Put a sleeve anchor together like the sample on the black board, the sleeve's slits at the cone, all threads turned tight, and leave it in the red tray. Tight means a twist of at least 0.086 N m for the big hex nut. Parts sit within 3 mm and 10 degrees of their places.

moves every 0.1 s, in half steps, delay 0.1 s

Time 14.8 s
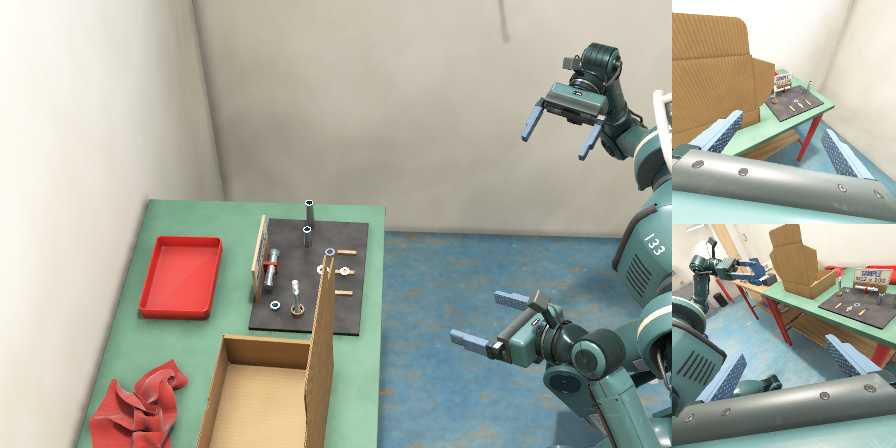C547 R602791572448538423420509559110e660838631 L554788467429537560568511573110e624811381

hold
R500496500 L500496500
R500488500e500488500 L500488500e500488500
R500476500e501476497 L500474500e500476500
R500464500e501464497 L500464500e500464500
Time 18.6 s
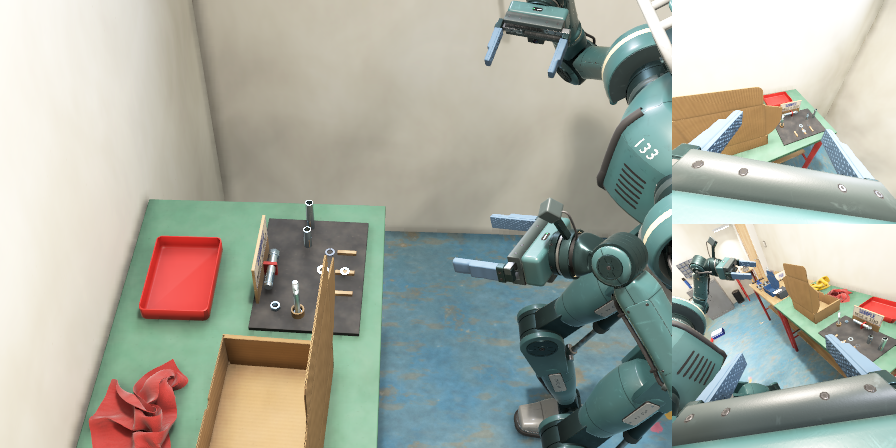C547 R580750581462538416411509545110e630797648 L550747470420537548555511583110e632770395

B529465545
B530464546
B531463547
B532463548
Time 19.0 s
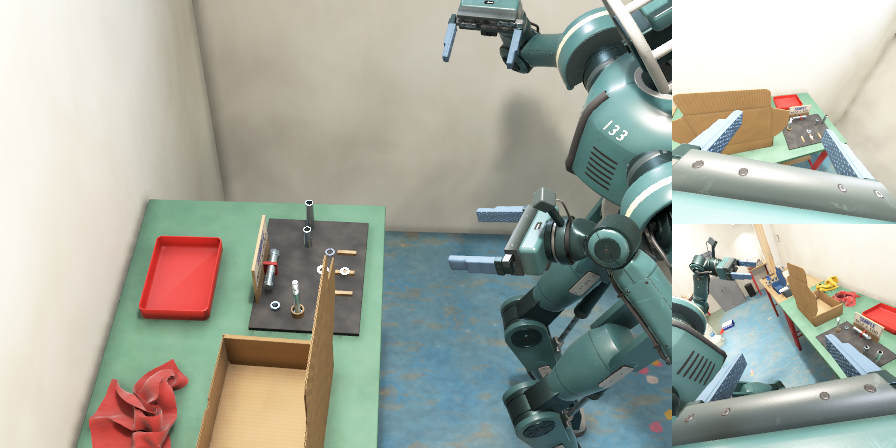C547 R561750587473538411406509532110e602797659 L546747472414536536543511590110e638770409

B532463548
B531463547
B530464545
B529466543
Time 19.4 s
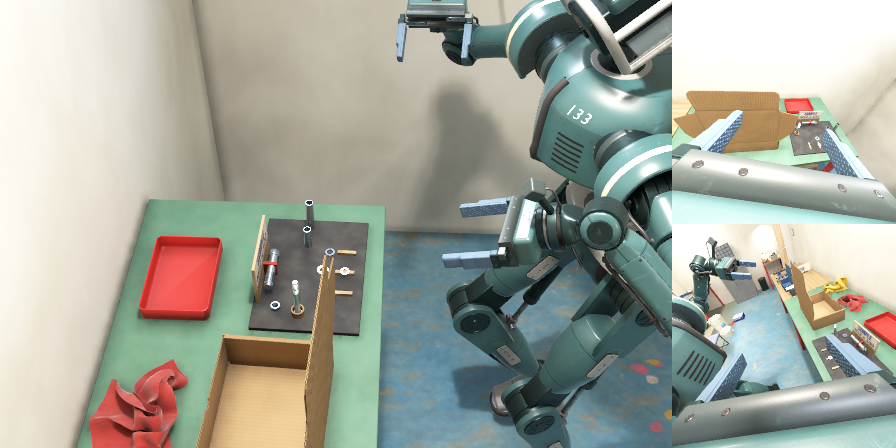C547 R540750589486538408402509518110e570797667 L542747473410537524529511595110e642770424

B527468542
B525470539
B523472536
B521474532
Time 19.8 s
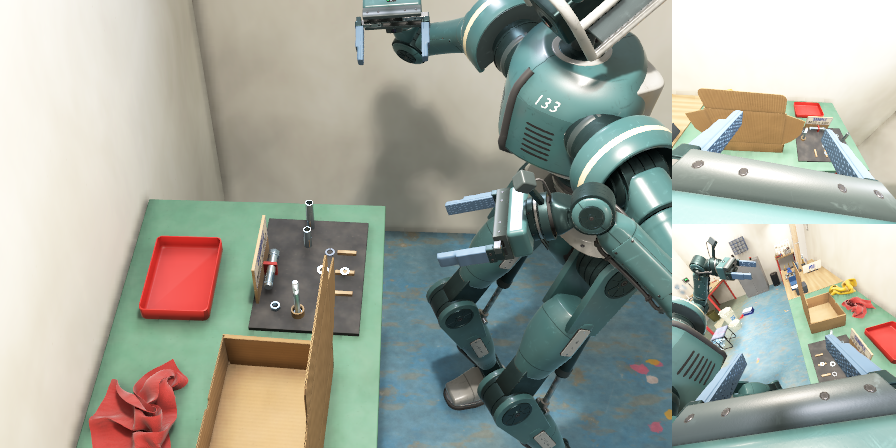C547 R522750589498538407401509506110e542797670 L538747474408537512518511598110e644770438

B518478528
B515481524
B512485519
B510488514
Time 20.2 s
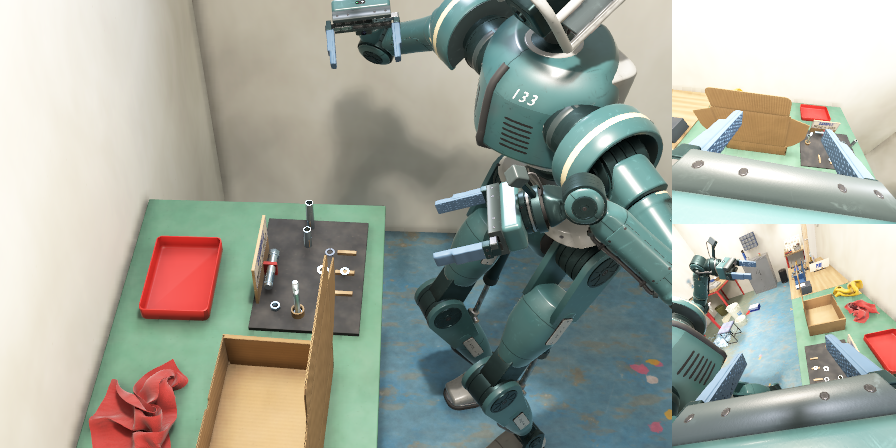C547 R511750587505538408400509498110e522797670 L536747475407537505510511599110e644770448

B506492509
B503496505
hold
hold
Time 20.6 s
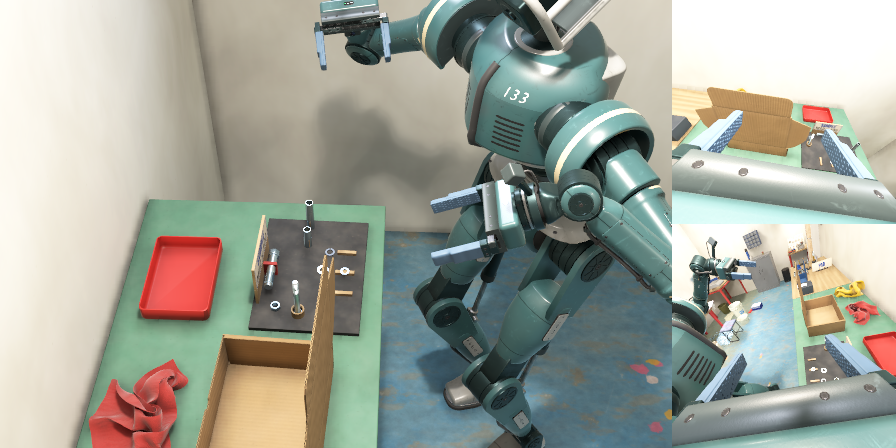C547 R507750587508538408401509496110e515797669 L535747475407537503507511599110e644770451

hold
hold
R497494499500500500460 L494510496501500502460
R495488498500500500460 L487524488504498505460
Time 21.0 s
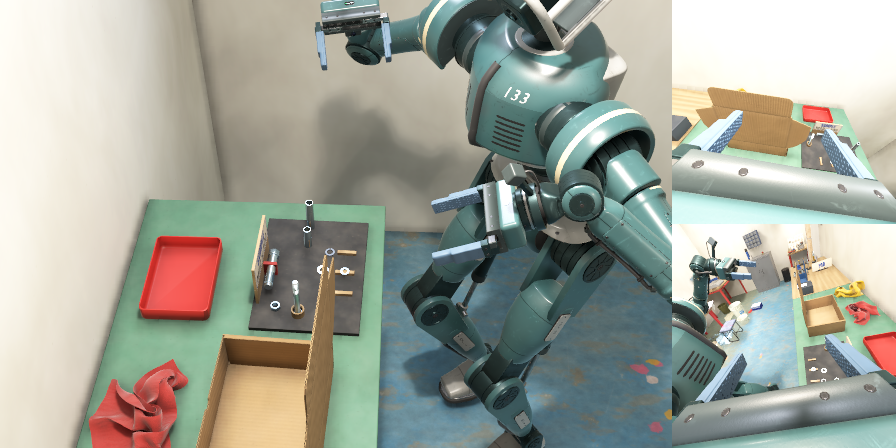C547 R507750587507538408401509496110e515797669 L535747475407536503507511599110e644770451

R489500493500500500460 L474546475509496507460
R484520491502500499500 L465564468510496511460
R476546487510504499500 L463582462513496514460
R472564486521510499460 L470592462513496514460e519576542
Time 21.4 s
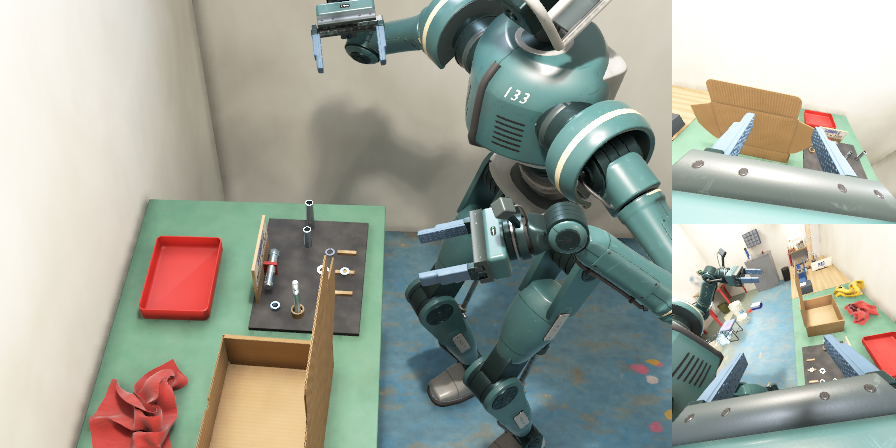C547 R504752585507539408401510496103e515796669 L529758469405530503505505600075e645778454

R470580487527514499460 L486600467508500510466e525564548
R468586488531514498460 L503604473502502506500e535548551
R469590490533514497460 L514608478501504504500
R470590492533516497466 L518606479501506502500
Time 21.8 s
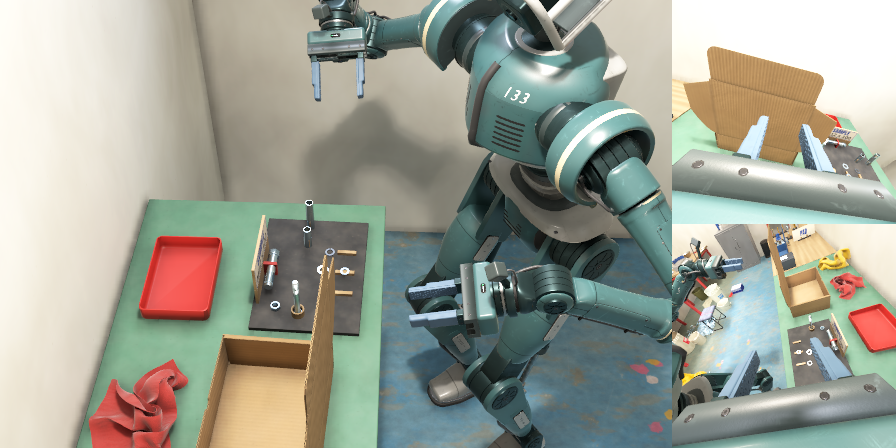C547 R498769582500557418401511508067e517795672 L527780463403523505505500600039e650791464

R471590491533516497500 L519598481499506503500
R471590491533514497500 L517586483499504503500
R472590493533514497500e479490488 L513562489
R473588495533516497500e477504476 L509538495
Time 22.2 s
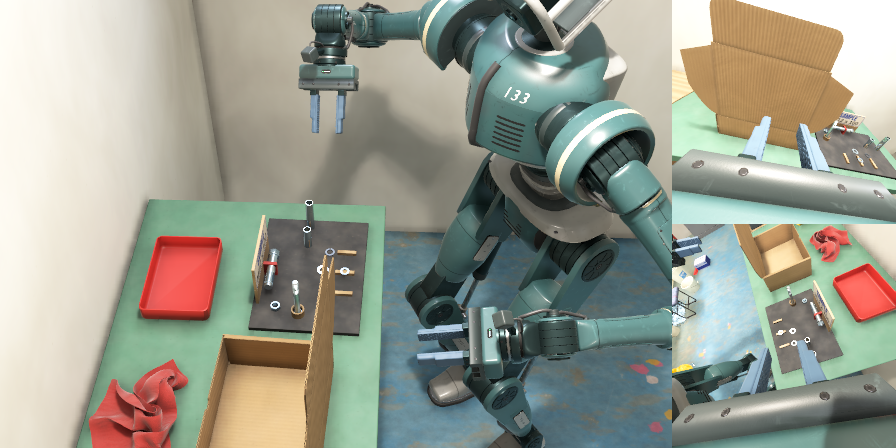C547 R491789580493576435403510521037e516791675 L531800459403521508508499600037e655798474

R475588494533516497500 L504518499
R477588493533514497500 L501508497500502500500
R477588493533514497500
R477588495533514497500
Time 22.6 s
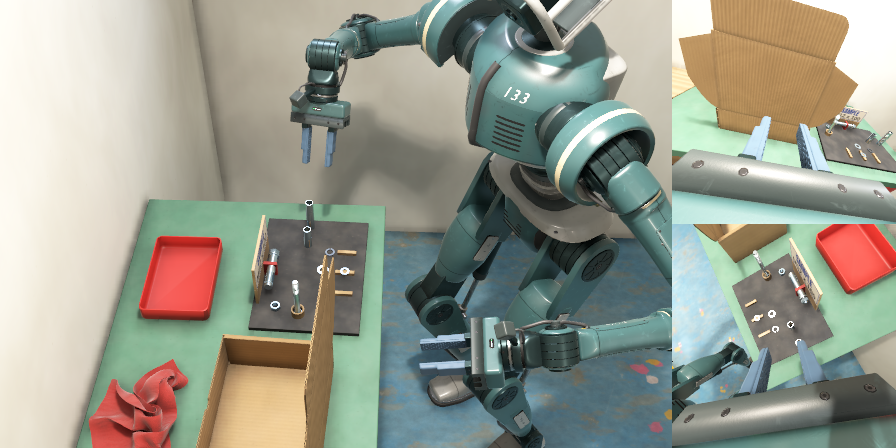C547 R486809578489589456406505534037e511793668 L531804459403521509509500600037e656801478

R482584496527512497500
R486574496518508498500
R490552497
R495532498
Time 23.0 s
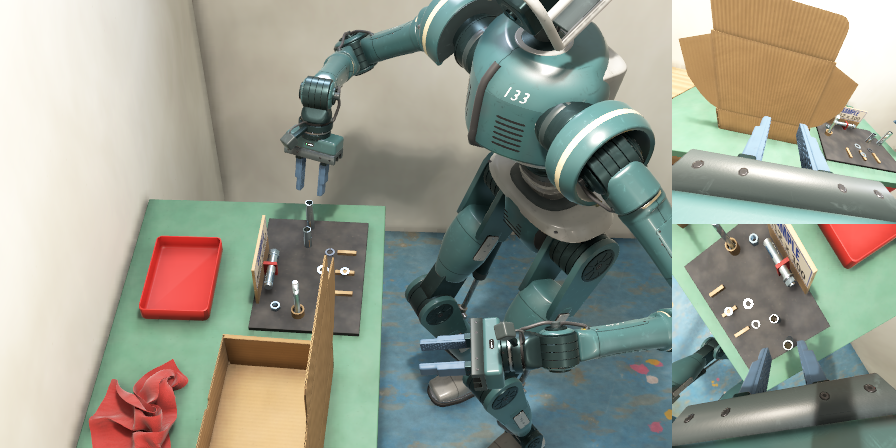C547 R482826578489596473409501541037e509798660 L531803459403521509509500600037e656801478

R499516498
R500506500
hold
hold
R500500500
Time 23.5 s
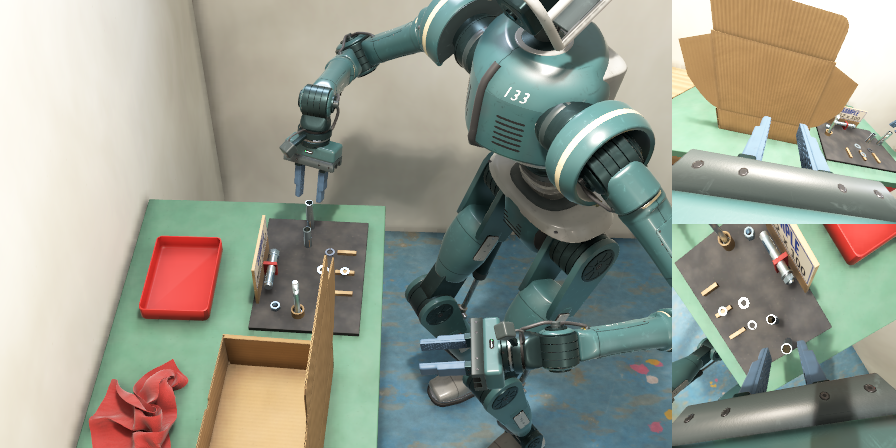C547 R481829577488596473409500541037e510799660 L531803459403521509510500600037e656801478

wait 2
R497510499
R497522499501500502500
R497534499
R497540499
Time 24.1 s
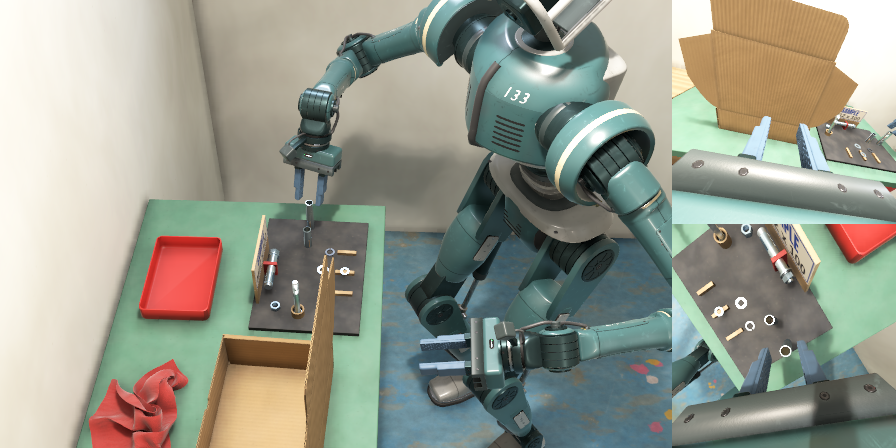C547 R481832577488596473409500541037e510800661 L531803459403521509510500600037e656801478

R497538499
R497528499500502500500
R500514500
hold
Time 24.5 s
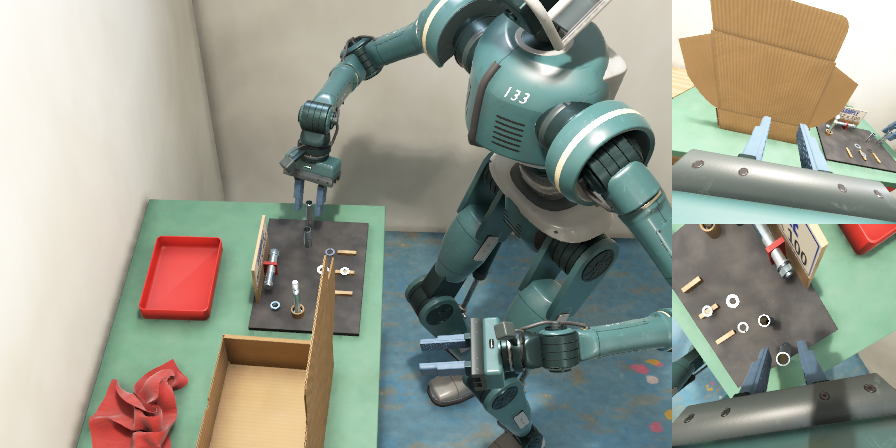C547 R480839577488596474409500542037e512801661 L531803459403521509509500600037e656801478

hold
R500500500
R500500500500500500463
hold
hold
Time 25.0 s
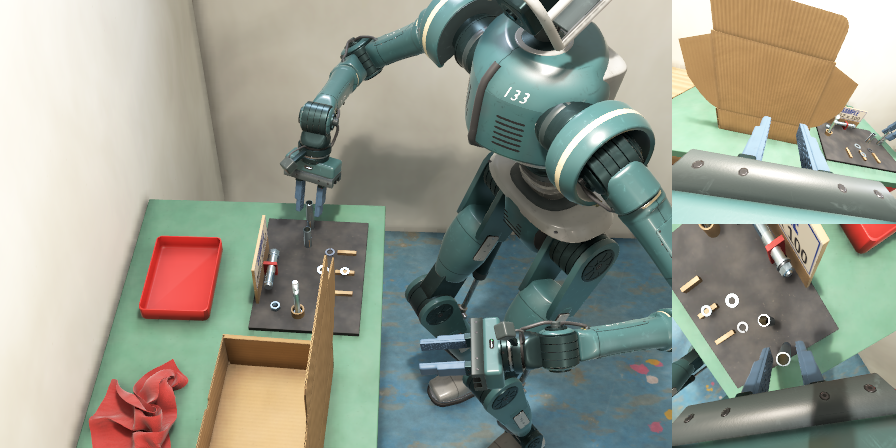C547 R481839577488596474409500542029e513802661 L531803459403521509510500600037e656801478

hold
hold
hold
R500498500
R500488500
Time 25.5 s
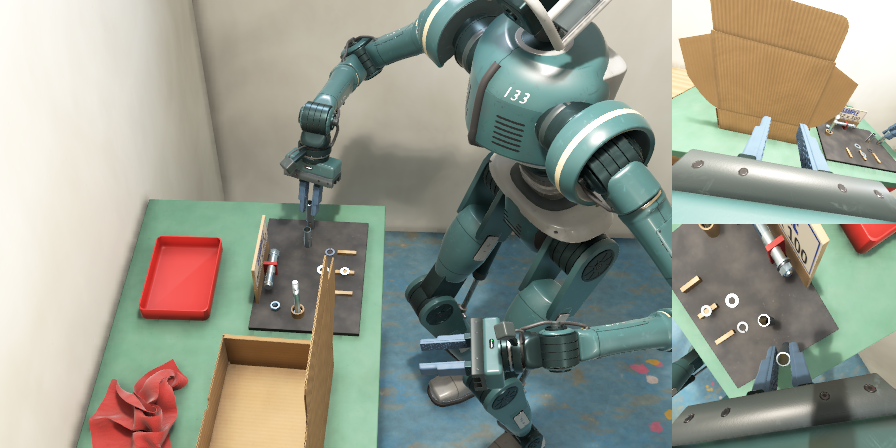C547 R481839577488596474409500542016e513802661 L531803459403521509509500600037e656801478

R499474498
R500456494
R499440485
R498434465e468502450
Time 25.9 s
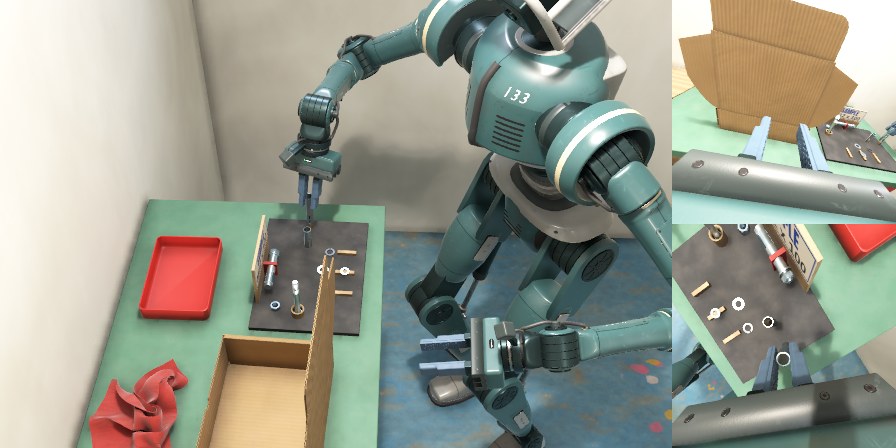C547 R481832576487596474409500542016e511800660 L531803459403521509510500600037e656801478

R498436439
R497444418e449494410
R495454406e445476409
R496462402e448462410
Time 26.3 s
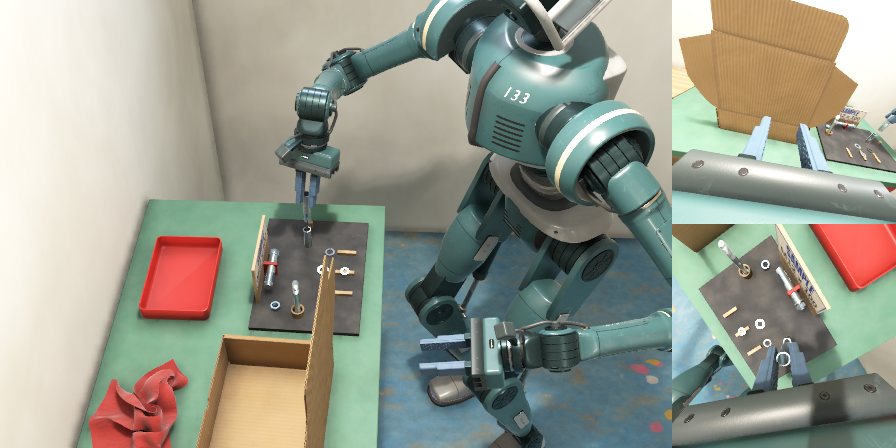C547 R480819562488596474409500542016e502800645 L531803459403521509509500600037e656801478

R497468399e459468406
R495472396
R494476396
R494482405
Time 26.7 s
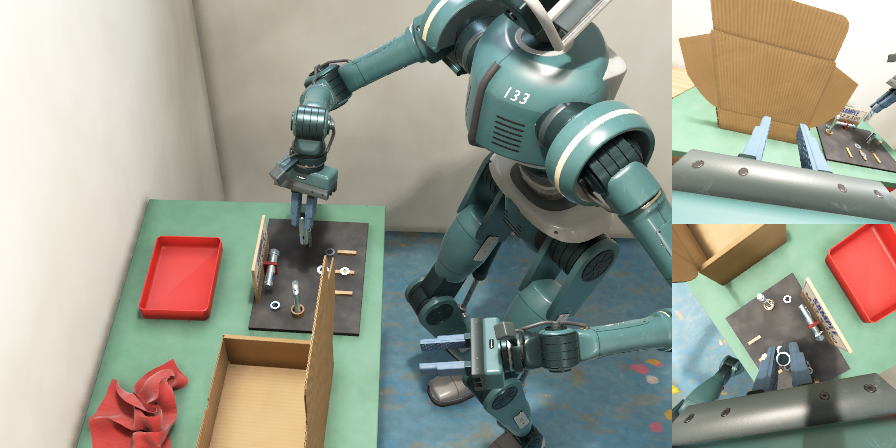C547 R479813540488596474409500542016e493794624 L531803459403521509509500600037e656801478

R494488415
R494494441
R496498465
R497500484
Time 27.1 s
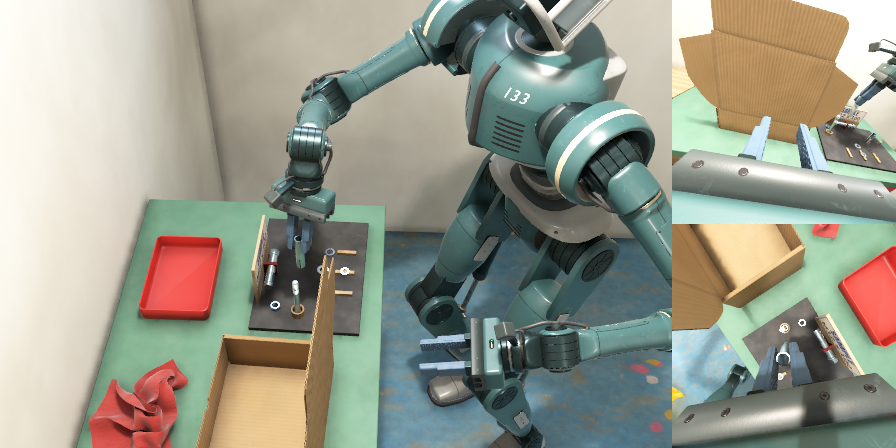C547 R478810524488596474409500542016e492789607 L531803459403521509509500600037e656801478

R498500494
hold
hold
R500500500
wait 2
R495502491
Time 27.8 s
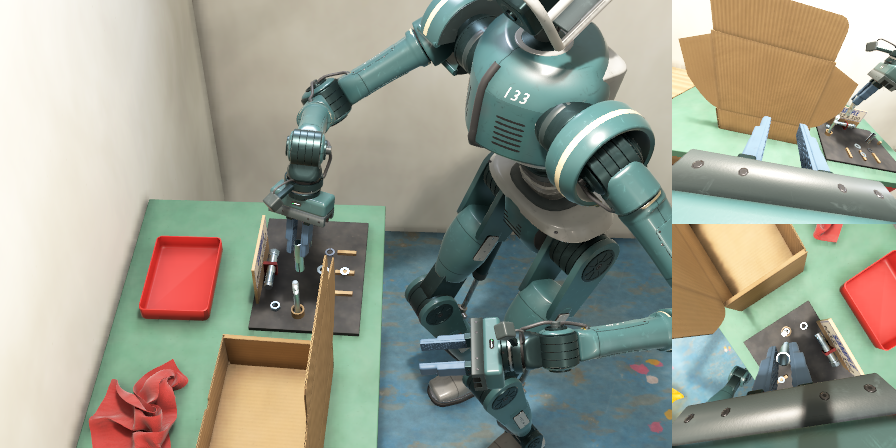C547 R478811523488596474409500542016e493789606 L531803459403521509509500600037e656801478

R492504482
R490508476
R488512479
R493518486
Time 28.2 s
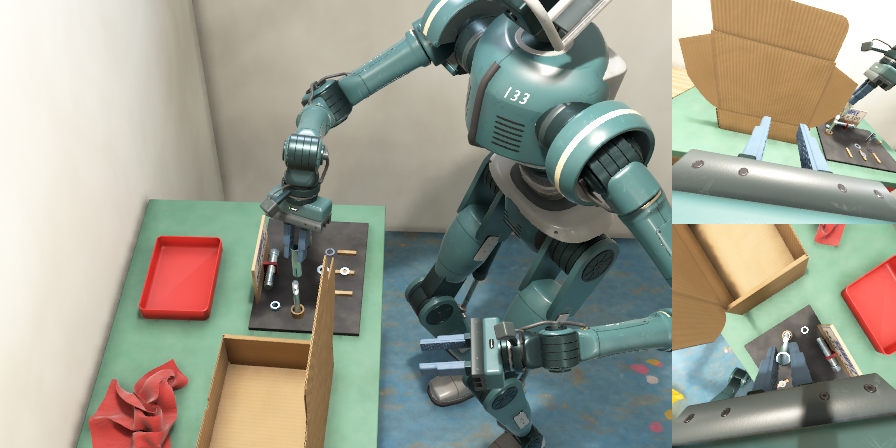C547 R476811519488596474409500542016e493788603 L531803459403521509509500600037e656801478

R498522494
R500522500
R498516501
R498508501
